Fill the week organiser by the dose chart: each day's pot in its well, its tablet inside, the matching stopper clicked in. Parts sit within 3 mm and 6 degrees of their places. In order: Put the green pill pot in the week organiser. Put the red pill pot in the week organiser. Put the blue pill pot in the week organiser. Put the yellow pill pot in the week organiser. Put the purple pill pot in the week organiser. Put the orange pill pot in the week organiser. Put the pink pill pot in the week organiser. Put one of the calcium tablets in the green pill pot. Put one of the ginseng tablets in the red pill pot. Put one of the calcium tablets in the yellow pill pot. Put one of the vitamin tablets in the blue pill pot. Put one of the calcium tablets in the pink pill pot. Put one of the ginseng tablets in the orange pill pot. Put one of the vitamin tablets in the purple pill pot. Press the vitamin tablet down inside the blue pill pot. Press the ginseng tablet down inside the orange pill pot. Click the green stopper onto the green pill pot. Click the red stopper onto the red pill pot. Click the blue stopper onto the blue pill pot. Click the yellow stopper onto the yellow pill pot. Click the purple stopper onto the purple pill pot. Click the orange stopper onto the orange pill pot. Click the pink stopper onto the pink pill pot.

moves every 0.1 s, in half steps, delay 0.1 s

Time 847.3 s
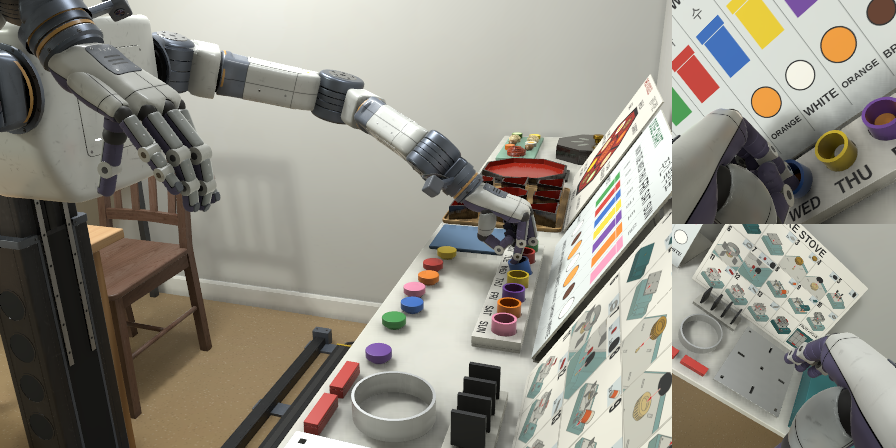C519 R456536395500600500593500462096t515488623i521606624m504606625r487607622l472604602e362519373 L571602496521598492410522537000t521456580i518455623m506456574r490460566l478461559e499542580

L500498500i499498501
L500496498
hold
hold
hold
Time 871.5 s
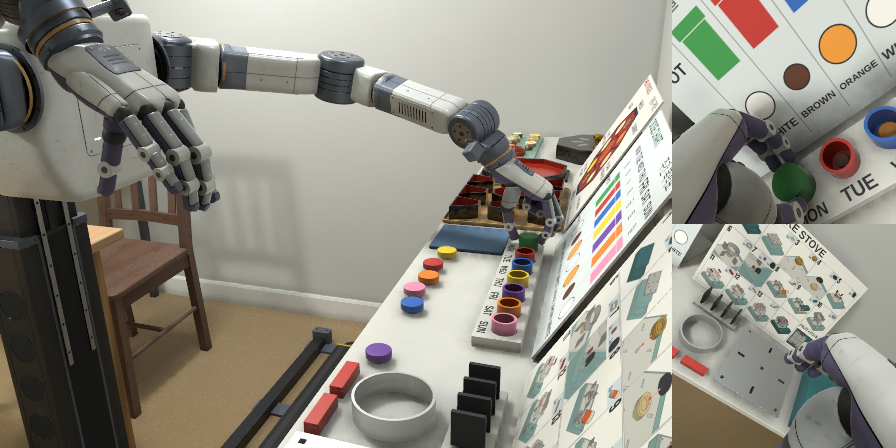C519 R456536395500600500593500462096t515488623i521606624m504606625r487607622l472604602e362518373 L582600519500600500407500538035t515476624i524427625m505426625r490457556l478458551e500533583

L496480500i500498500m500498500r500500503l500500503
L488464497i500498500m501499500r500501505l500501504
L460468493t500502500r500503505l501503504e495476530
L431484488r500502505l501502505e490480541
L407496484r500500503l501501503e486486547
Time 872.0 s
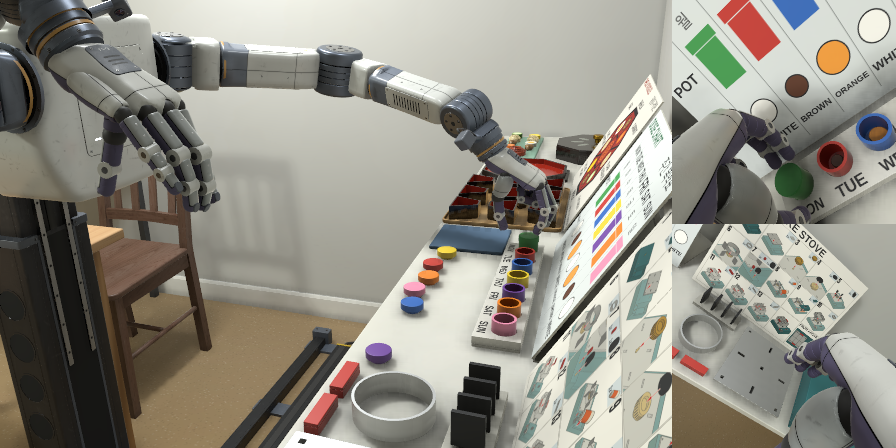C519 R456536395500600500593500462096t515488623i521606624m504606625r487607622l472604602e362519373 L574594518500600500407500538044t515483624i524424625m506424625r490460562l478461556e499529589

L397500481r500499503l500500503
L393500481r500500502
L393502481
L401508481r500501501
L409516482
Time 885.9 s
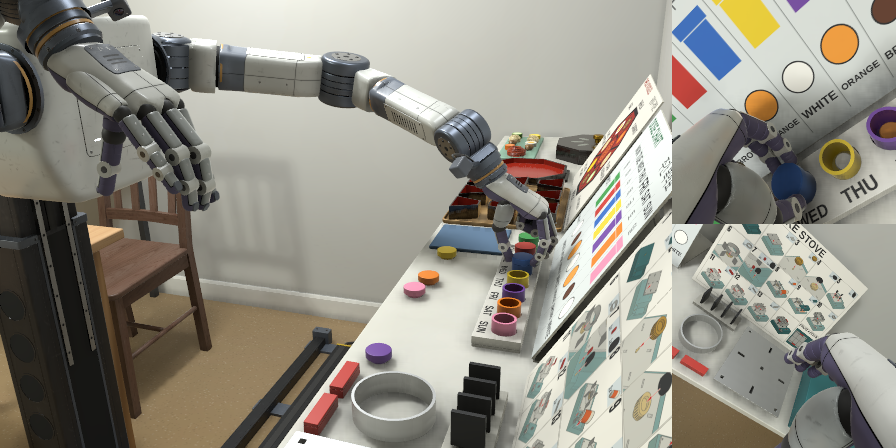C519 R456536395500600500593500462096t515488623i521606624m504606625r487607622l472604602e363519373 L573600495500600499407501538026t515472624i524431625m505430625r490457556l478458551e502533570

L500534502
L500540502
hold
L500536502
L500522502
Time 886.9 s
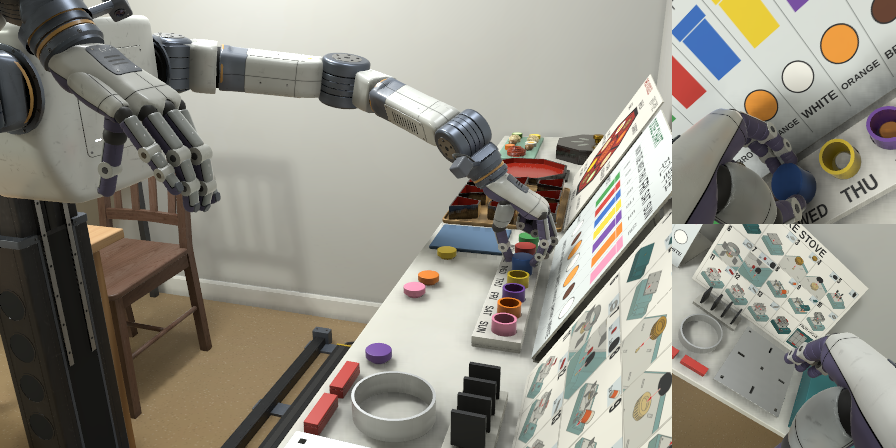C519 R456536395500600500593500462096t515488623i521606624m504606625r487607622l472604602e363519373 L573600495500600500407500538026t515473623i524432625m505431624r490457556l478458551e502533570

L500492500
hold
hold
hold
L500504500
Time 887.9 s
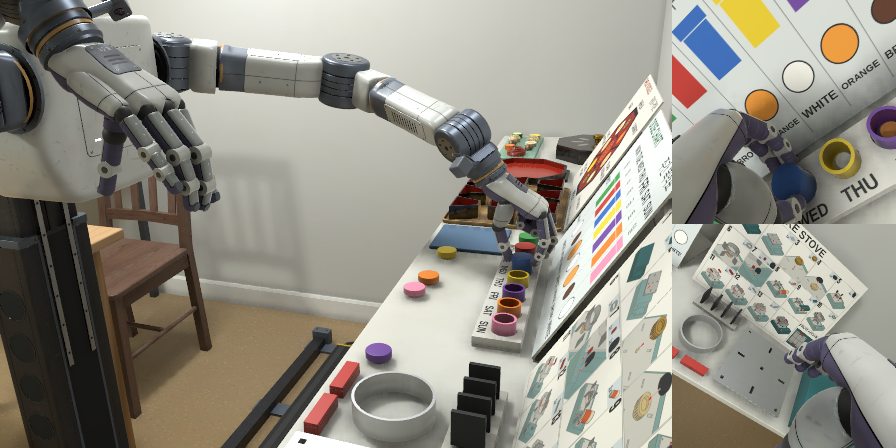C519 R456536395500600500593500462096t515488623i521606624m504606625r487607622l472604602e363519373 L573600495500600500407500538027t515473624i524432625m505430624r490457556l478458551e502533570

Lt500503500i500497500m500497500
Lt500503500i500496500m500496500
hold
L500498500t500508500i500495500m500495500r500501502l500501501
L498482502t500506500i500497500m500498500r500502504l500502503
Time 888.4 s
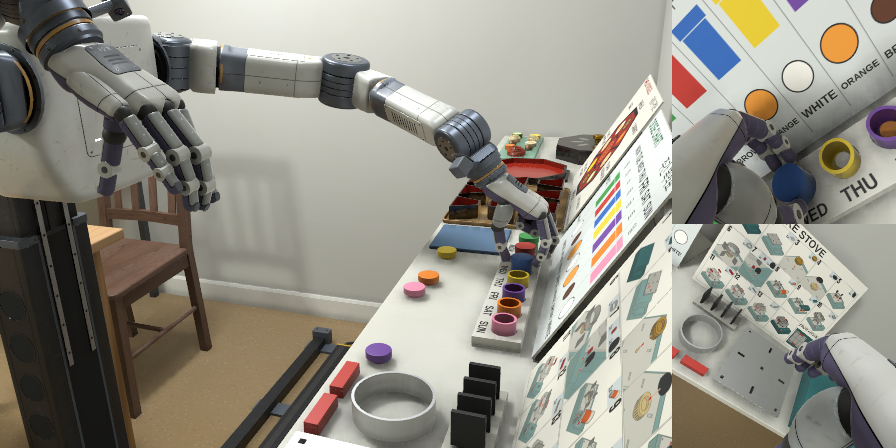C519 R456536395500600500593500462096t515488623i521606624m504606625r487607622l472604602e363519373 L573600495500600500407500538035t515477624i524427625m505426625r490457556l478458551e502533570

L493464507m501499500r501503505l501502506e500476518
L480468524i499499500m501500500r500501506l501501503e499474538
L462482543
L447496562r500500504l500500502
L438498571r500500502l500500502
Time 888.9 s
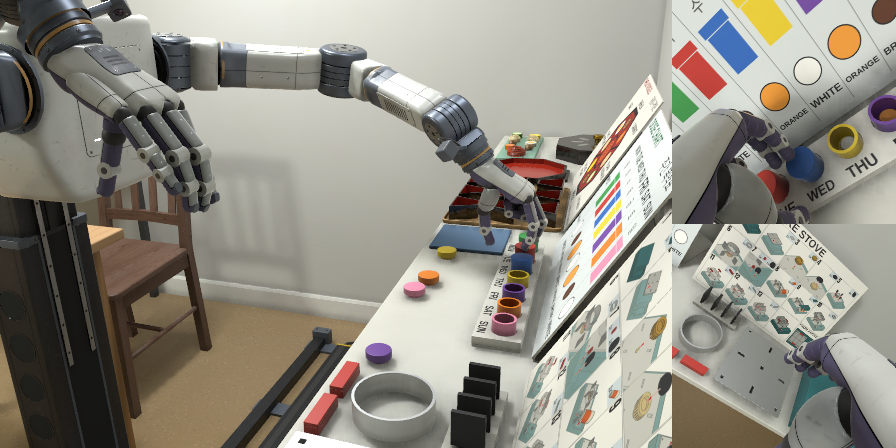C519 R456536395500600500593500462096t515488623i521606624m504606625r487607622l472604602e362519373 L567594501500600500407500538043t515483624i524424625m506424625r490459563l478460556e502529578

L433500575r500500502
L434500573l500500502e467488585
L438508567r500500501
L447518560
L465536539l501501501
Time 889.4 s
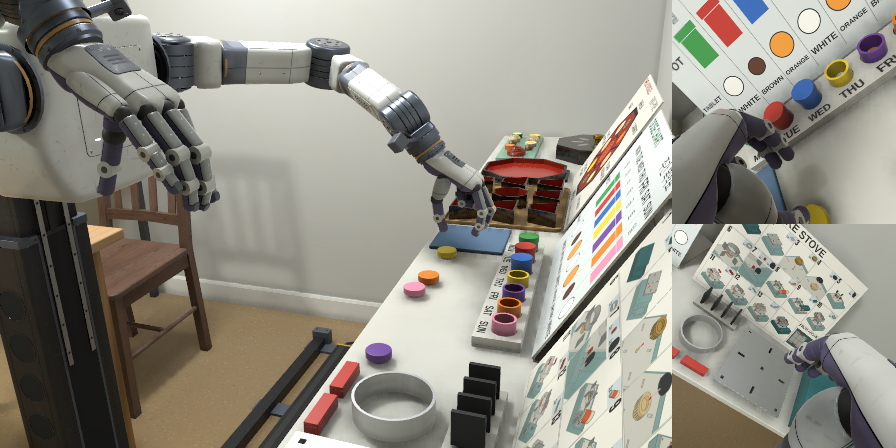C519 R456536395500600500593500462096t515488623i521606624m504606625r487607622l472604602e362519373 L550595520501600500407501538044t515483624i523424625m506424625r490460566l478460559e493527602

L482542521
L494530505
L500512500502500500500
hold
hold
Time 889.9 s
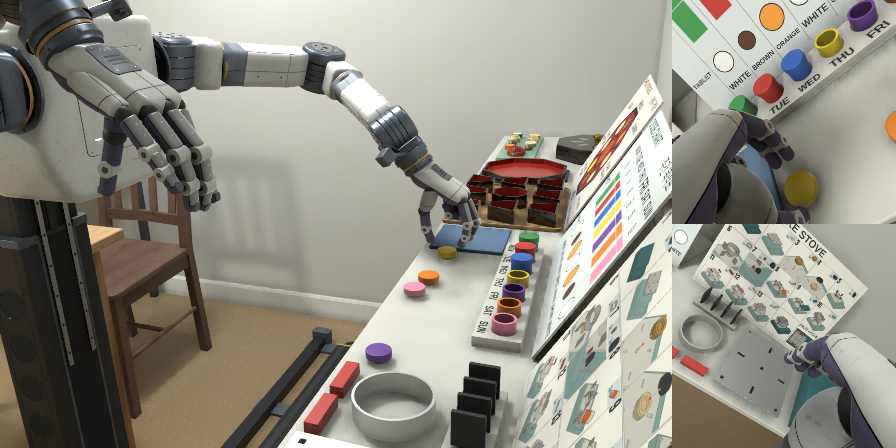C519 R456536395500600500593500462096t515488623i521606624m504606625r487607622l472604602e362519373 L546602524500600500407500538044t515483624i523424625m506424625r490460566l479461560e490530607

L500516500
L500532500
L500530500t501490499i500504500m500504500r500500499l500500499
L500516500t500497500i500503500m500503500r500500501l500499500
L500506500t501485498i500507499m500507499r500500499l500500499
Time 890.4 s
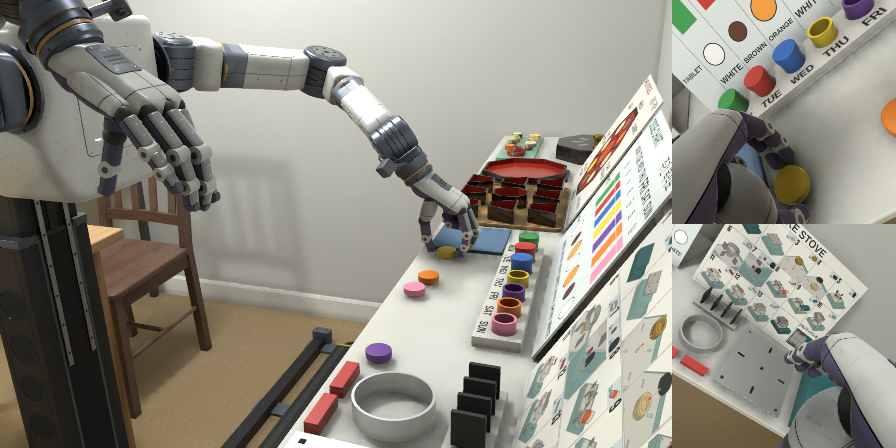C519 R456536395500600500593500462096t515488623i521606624m504606625r487607622l472604602e362519373 L546606524500600500407500538038t515479624i523426625m506426625r490460565l479461559e490532606

Lt500502500i500499500m500500501r500500501l500500501
Lt500503501i500499501
Lt500498500i500501500m500502500
Lt501480495i499511498m499511496r500500498l500500498
Lt503464487i498519495m499518493r500500497l501500497
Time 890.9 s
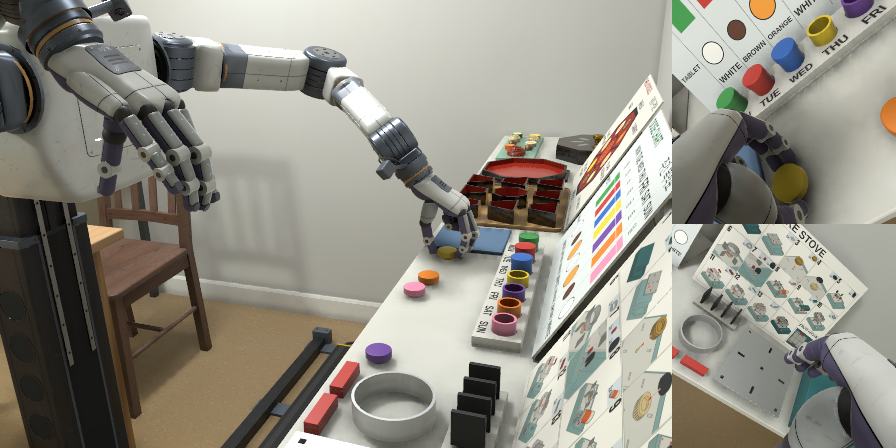C519 R456536395500600500593500462096t515488623i521606624m504606625r487607622l472604602e363519373 L546607524500600500407500538033t516476624i523428625m506428625r490460566l478461560e490532606

Lt500499500i500501500m500502500r499500500l501500500
Lt501484496i499508499m500509498r500500499l501500500
Lt503470489i498515496m500516495r500499497l500499498
L500496500t504462483i498519494m500520492r500500497l500500497
L500478500t504462482i498520493m500521491r500500497
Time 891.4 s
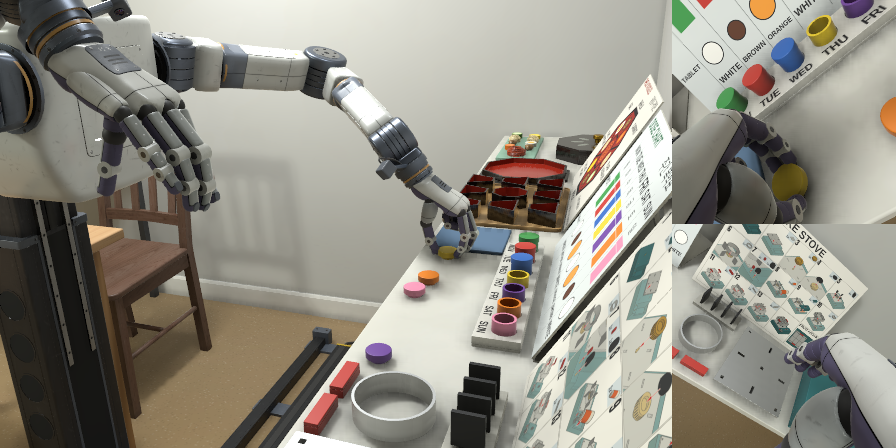C519 R456536395500600500593500462096t515488623i521606624m504606625r487607622l472604602e362519373 L546607524500600500407500538027t516472624i523431625m506430625r490459563l479460557e490532606

L500456498t504462483r500500497l501499498
L505440490l501499498e504472500
L512440479r500500497l501499498e511474487
L524460452i497519494r500499497l500500498e523486462
L536482429e536496433
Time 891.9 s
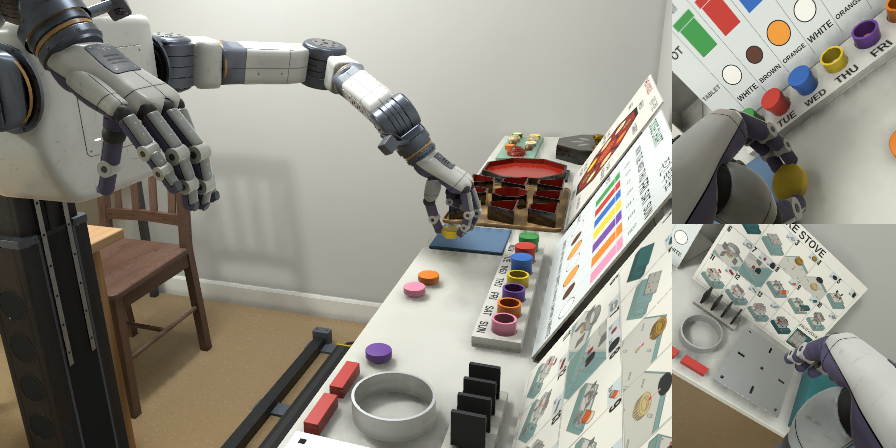C519 R456536395500600500593500462096t515488623i521606624m504606625r487607622l472604602e363519373 L548595521500600500407500538026t515472624i524432625m507430625r490460559l479460554e491528605

L544496413l500500498
L546500412
L546500412t505462482r499499499l500499499
L546500412
L543500415
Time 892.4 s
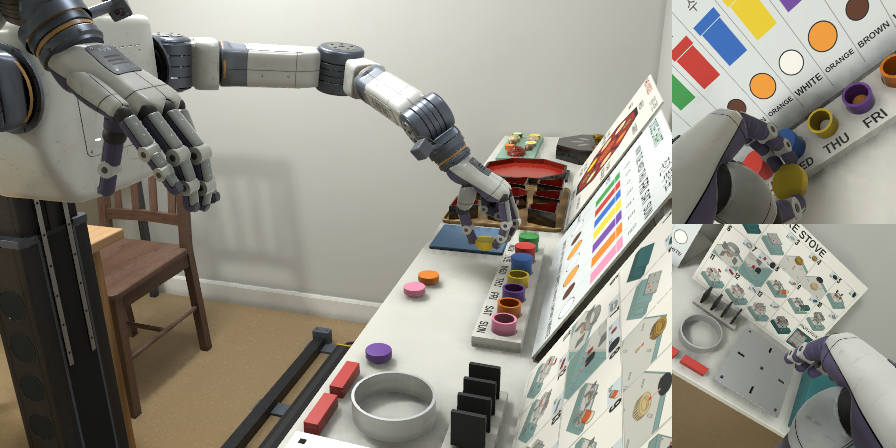C519 R456536395500600500593500462096t515488623i521606624m504606625r487607622l472604602e363519373 L560593499500600500407499538026t515472624i525432625m507430625r490458557l478459551e500529584

L539502421e512502409
L529506442
L519508465
L509508487
hold
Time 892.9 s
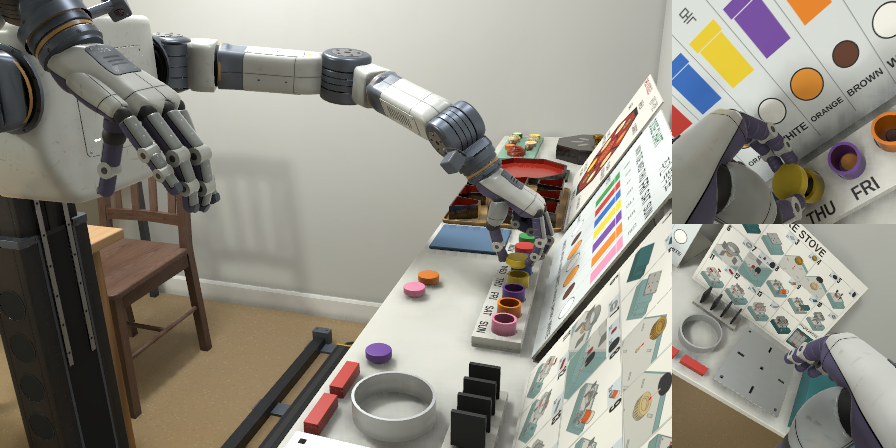C519 R456536395500600500593500462096t515488623i521606624m504606625r487607622l472604602e363519373 L568595483500600501407499538026t515472624i525432625m507430625r490458557l478459551e503530563

L500500500
hold
hold
hold
L500510502498500500500
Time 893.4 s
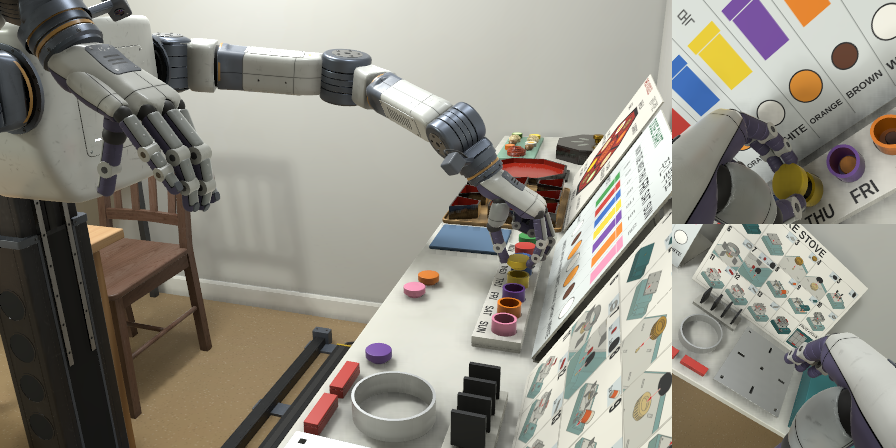C519 R456536395500600500593500462096t515488623i521606624m504606625r487607622l472604602e363519373 L568595483500600500407500538026t515472624i525432625m507430625r490458557l478459551e503531563

L500520502
L500522500t506462482i496520493r500499499
L500518500
L500516500
L500516500
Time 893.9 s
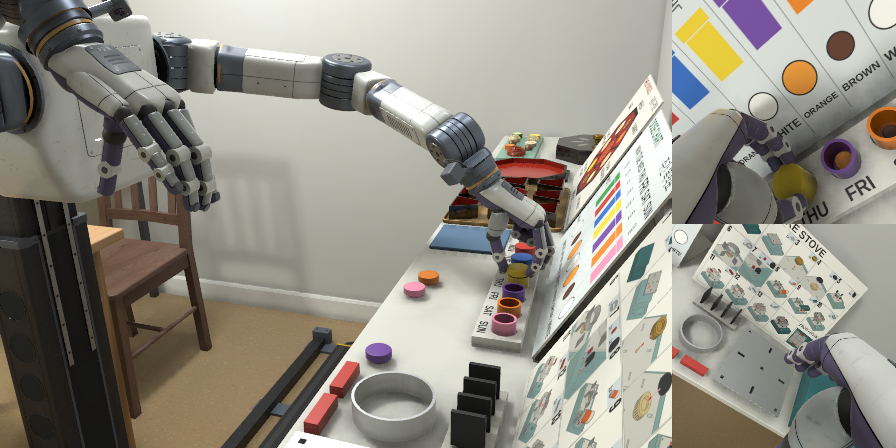C519 R456536395500600500593500462096t515488623i521606624m504606625r487607622l472604602e362519373 L568600483500600499407500538026t517472624i523431625m507430625r490457556l478459551e503533562

L500522500
L500530500
L500536500
L500540500t503462482i498520494m498520492
hold
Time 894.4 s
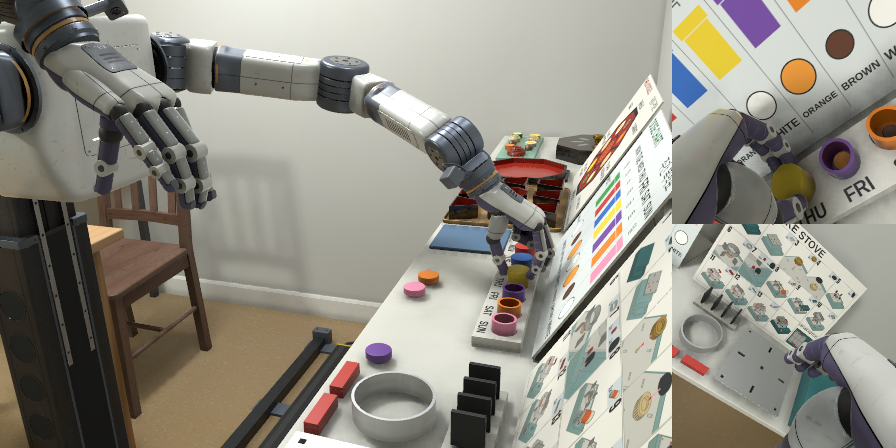C519 R455536396500600500593500462096t515488623i521606624m504606625r487607622l472604602e362519373 L568600483501600498407502538026t517473624i523432625m507431624r490457556l478459551e503534562

hold
L500524502
L500510502
L500502502
L500494502
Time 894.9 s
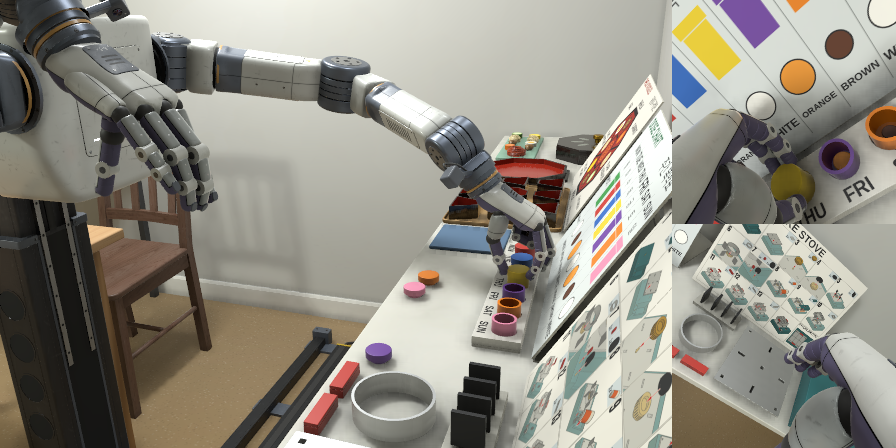C519 R456536395500600500593500462096t515488623i521606624m504606625r487607622l472604602e362519373 L568600483501600499407501538026t516472623i524432625m505431624r490457556l478459551e503534562

L500490502
L500488500
L500490500e502488498
L500496500
hold
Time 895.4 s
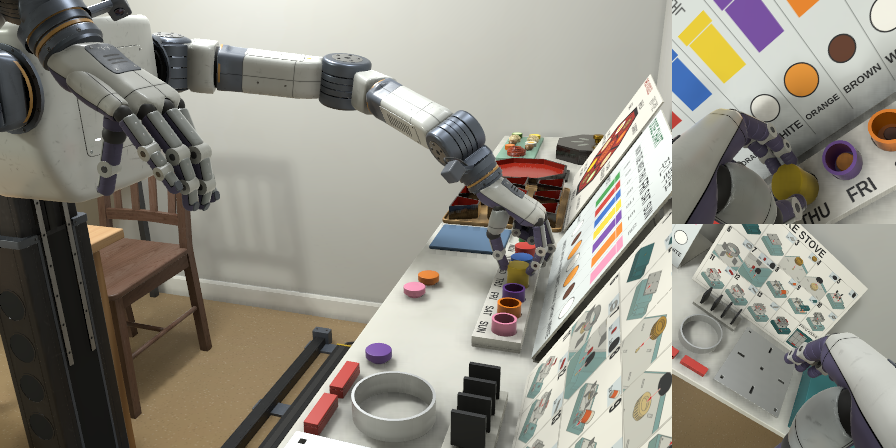C519 R456536395500600500593500462096t515488623i521606624m504606625r487607622l472604602e363519373 L568598483500600500407500538026t516472623i524432625m505431625r490457556l478459551e503533563

hold
hold
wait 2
L498502502
hold
hold
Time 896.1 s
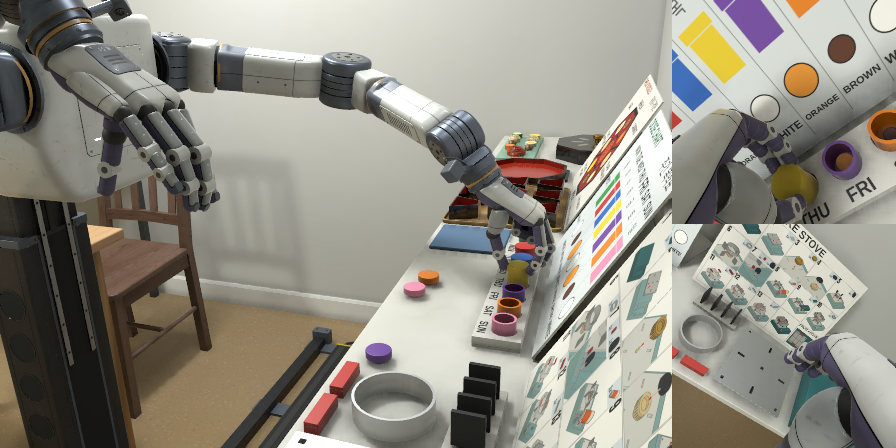C519 R456536395500600500593500462096t515488623i521606624m504606625r487607622l472604602e362518373 L568598483500600499407501538026t516472623i524432625m505431625r490457556l478459551e503532563

hold
L500506500
L500512500
L498512500
L498506502t503470489i498515496m501516495
Lt501490498i499505499m500506499
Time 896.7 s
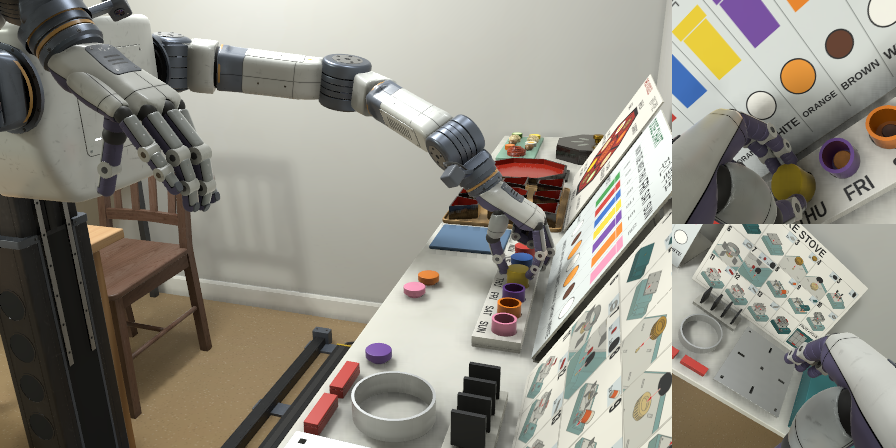C519 R456536395500600500593500462096t515488623i521606624m504606625r487607622l472604602e362518373 L568600483500600499407501538026t516472623i524432625m505431625r490457556l478459551e503533562

L500504500t500501500i500499500m500499500
L500504500t500503500i500497500m499497500
Lt500503500i500496500m500496500
Lm500497500
L500498500t500508500i500494500m500494500r500501502l500500502
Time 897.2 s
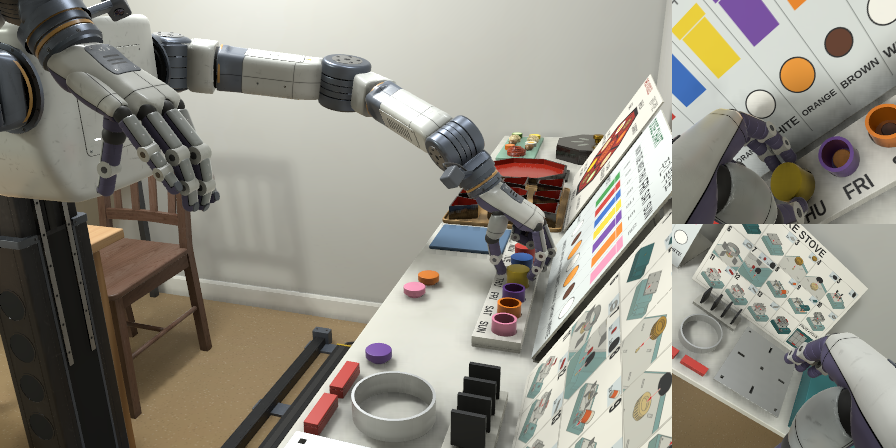C519 R456536395500600500593500462096t515488623i521606624m504606625r487607622l472604602e362518373 L568600483500600500407500538034t516476624i524427625m505426625r490457556l478459551e503533562

L496480498i500497500m501497500r500503503
L491462493t499505500m501499500r500502506l501502505
L474466478r500500504l500501503
L453482462r500500503l501503504
L434494448r500500502l501501503e502492480
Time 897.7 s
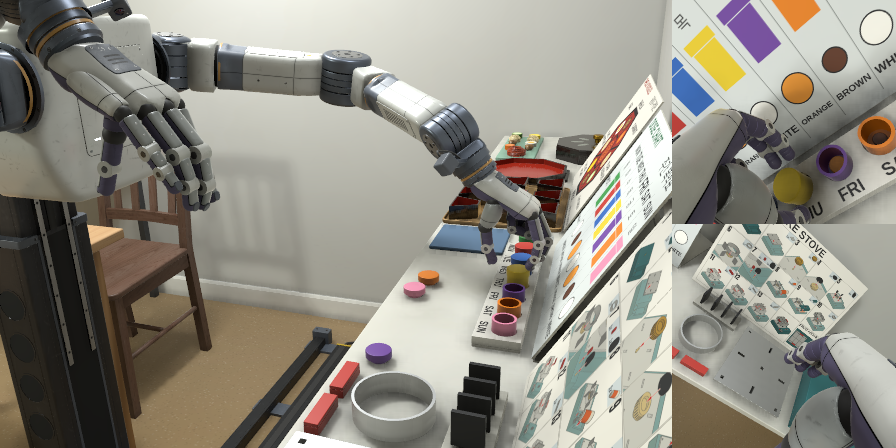C519 R456536395500600500593500462096t515488623i521606624m504606625r487607622l472604602e362518373 L562595479500600499407500538044t515483624i524424625m506424625r490459562l478460556e503531562

L425498441r500500502e500492476
L419500437r500500502e499498468
L417500437i500499500r500500502l500500501e497504462
L417502437r500500502l500500501e496506455
L417502437e494504449
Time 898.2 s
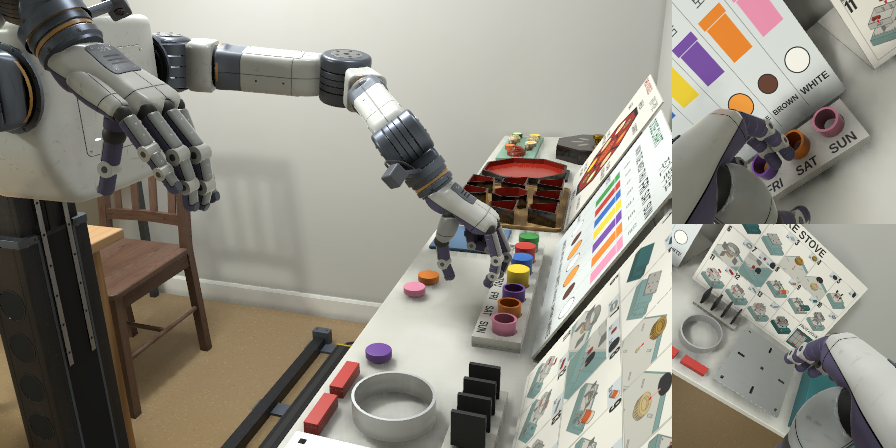C519 R456536395500600500593500462096t515488623i521606624m504606625r487607622l472604602e362518373 L541594463500600499407501538044t515483624i524424625m506424625r490459565l479461559e503531553

L419500437r500500501e493502445
L417500437e489504439
L419500437e487502441
L419502437
L425508441
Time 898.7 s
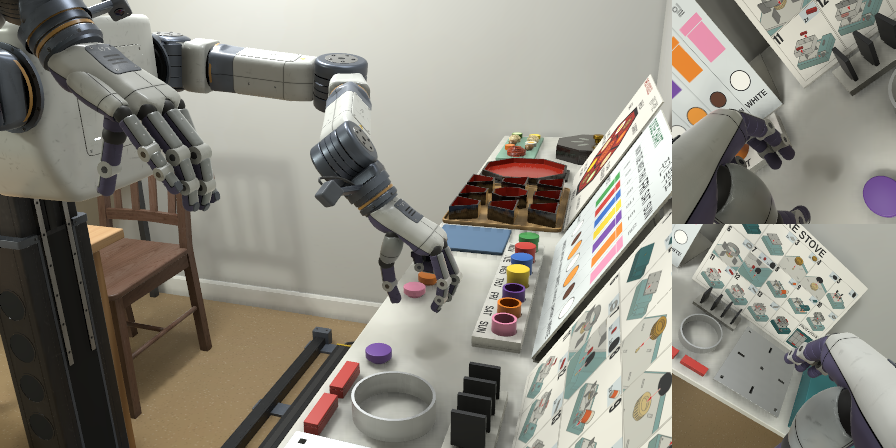C519 R456536395500600500593500462096t515488623i521606624m504606625r487607622l472604602e362518373 L522594447500600499407501538044t515483624i524423625m506424625r490459566l479461559e501531542

L436516448502500500500
L455534466
L475544482
L492530495
hold
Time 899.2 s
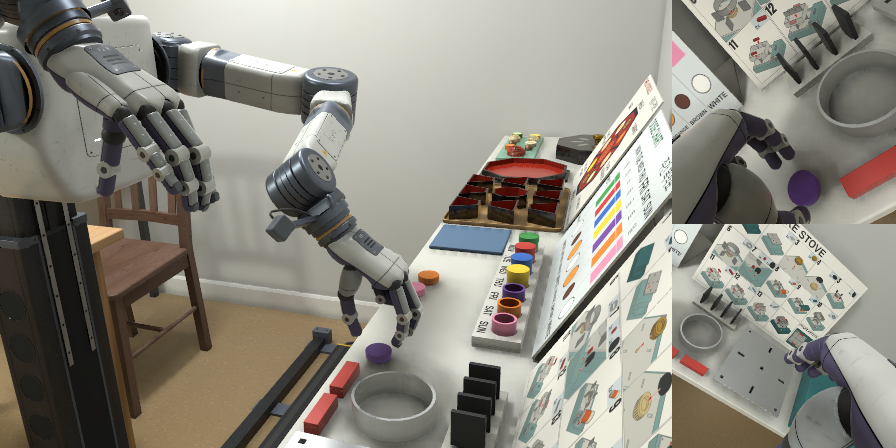C519 R456536395500600500593500462096t515488623i521606624m504606625r487607622l472604602e363519373 L509602438500600501407500538044t515483624i524423625m506424625r490459566l479461559e495537529

hold
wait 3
L502500500
hold
hold
hold
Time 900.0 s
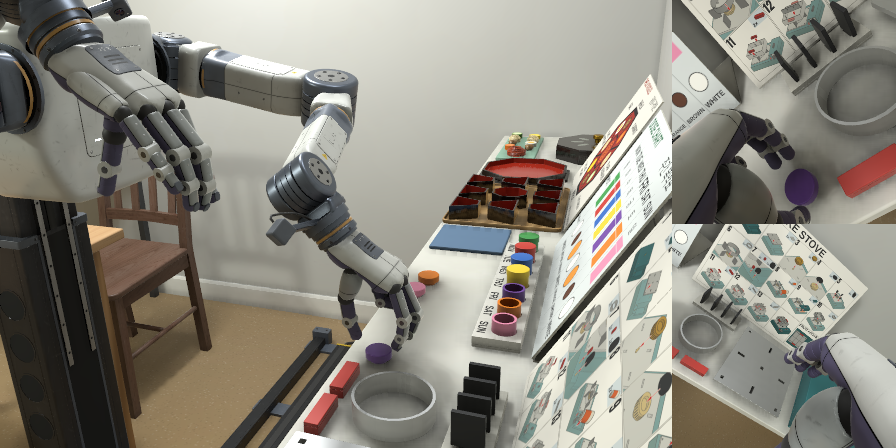C519 R456536395500600500593500462096t515488623i521606624m504606625r487607622l472604602e363519373 L510602438500600500407500538044t515483624i524423625m506424625r490459566l479461559e496537529

L500516498e498502500
L502532498e495510494
L500530500t501490499i499505499m500505499r500500499
L500516500t500497500i500503500m500503500r500501500
L500506500t501485498i499508499m500507498r500500499l500500499
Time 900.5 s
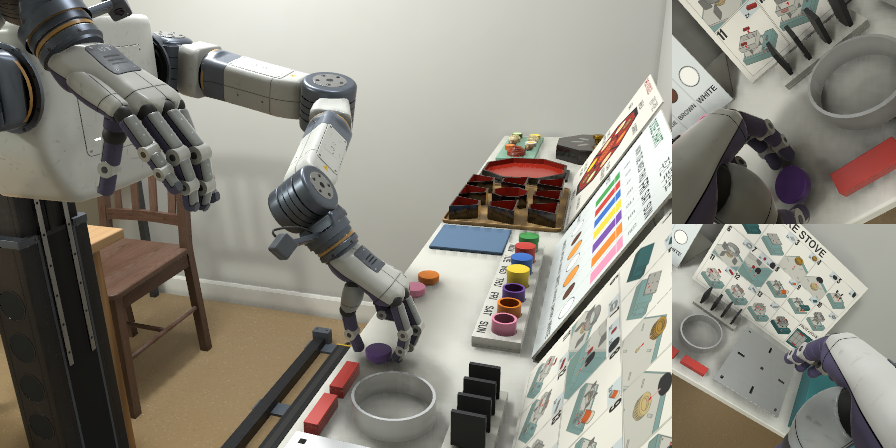C519 R456536395500600500593500462096t515488623i521606624m504606625r487607622l472604602e362518373 L510607438500600500407500538038t515479624i524426625m506426625r490459565l479461559e495539528

Lt499502501i500499501m500499501r500500501l500500501
Li500499501
Lt500497500i500502500m500502500l501500500
Lt502478494i499512497m500512496r500500498l501499498
Lt504463486i498520494m500519493r500500497l501500497
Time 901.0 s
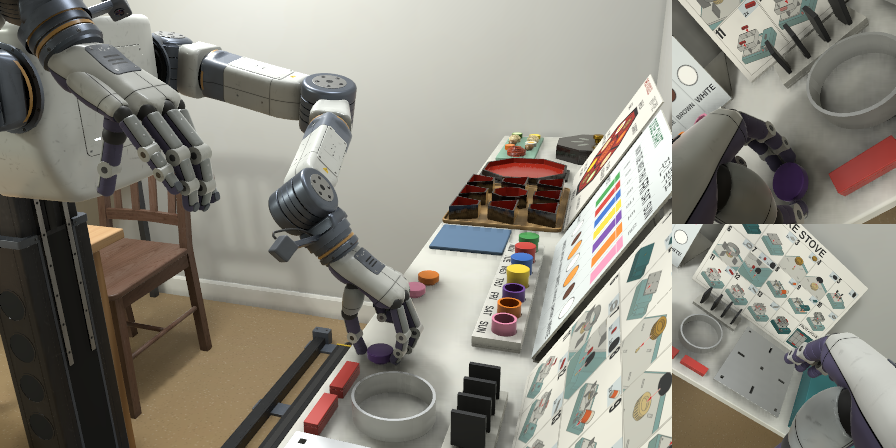C519 R456536395500600500593500462096t515488623i521606624m504606625r487607622l472604602e362518373 L510607438500600500407500538029t516474624i524429625m506429625r490460566l479461559e495539528

Lt500496500i500503500m500502500r500501500l500500501
Lt501482495i499510498m500508498r500500499l500500499
Lt503467487i498517495m499515494r500500497l500499498
L500488500t504461482i497520493m499519492r500500497l501500497
L500466500t505461482i497522493m500520492r500500497l501500498
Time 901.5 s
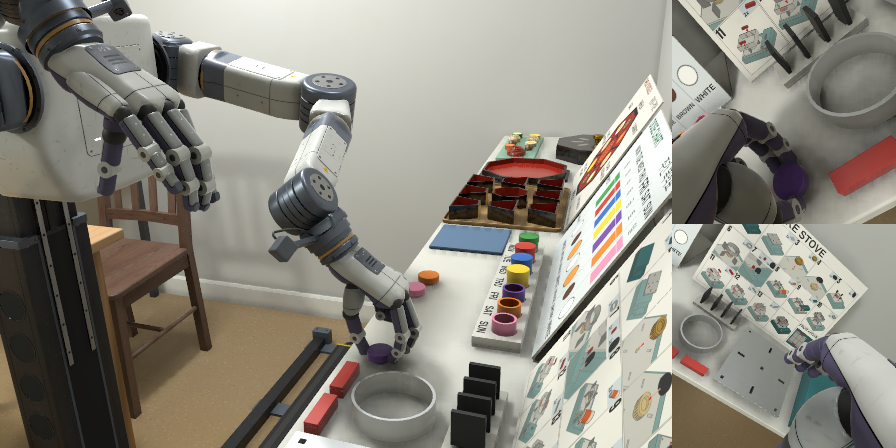C519 R456536395500600500593500462096t515488623i521606624m504606625r487607622l472604602e362518373 L510607438500600500407500538027t515472624i524430625m505430624r490460563l479460557e495539528

L510450505r500500497l500499498
L525448516l500500498
L548462530r500499497l500500498
L569482542r500499497l500499498e520480548
L584494549e518488552
